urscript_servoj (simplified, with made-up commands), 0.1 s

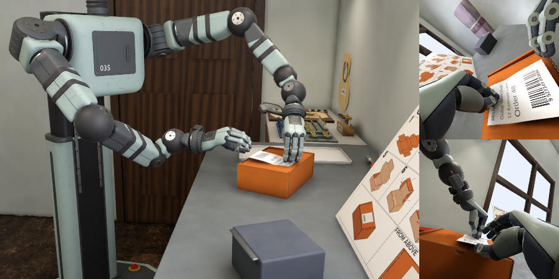R joints 53 0 61 80 -75 42 -107, 492 157 99, 61 64 -46, 69 -15 71, 21, tips 13 22 105, 18 56 105, 3 56 105, -11 57 102. L joints 109 23 8 72 -31 -20 -56, 605 196 81, 4 -15 -99, -62 77 -15, 0, tips 12 -40 103, 18 -42 105, 4 -39 103, -11 -42 102. Torso joints 725. Base. Camera 1133 -701 390, -65 72 -25, 74 67 1
right: servoj([0.9308, 0.0013, 1.0597, 1.4040, -1.3040, 0.7306, -1.8657])
right: rq_move(188)
right: set_thumb([0.013, 0.022, 0.105])
right: set_index([0.018, 0.056, 0.105])
right: set_middle([0.003, 0.056, 0.105])
right: set_ring([-0.011, 0.057, 0.102])
left: servoj([1.8982, 0.4085, 0.1393, 1.2590, -0.5431, -0.3539, -0.9839])
left: rq_move(255)
left: set_thumb([0.012, -0.040, 0.103])
left: set_index([0.018, -0.042, 0.105])
left: set_middle([0.004, -0.039, 0.103])
left: set_ring([-0.011, -0.042, 0.102])
set_torso([0.725])
set_base([0.000, 0.000, 0.0000])

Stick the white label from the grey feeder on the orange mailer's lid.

right: servoj([0.9678, 0.0348, 1.0555, 1.4510, -1.2464, 0.7431, -1.8478])
right: rq_move(192)
right: set_thumb([0.013, 0.024, 0.105])
right: set_index([0.018, 0.054, 0.105])
right: set_middle([0.003, 0.055, 0.105])
right: set_ring([-0.011, 0.055, 0.102])
left: servoj([1.8739, 0.4073, 0.1447, 1.2408, -0.5412, -0.3591, -0.9810])
left: set_thumb([0.016, -0.056, 0.095])
left: set_index([0.016, -0.029, 0.100])
left: set_middle([0.004, -0.037, 0.102])
set_base([0.000, 0.000, -0.0001])
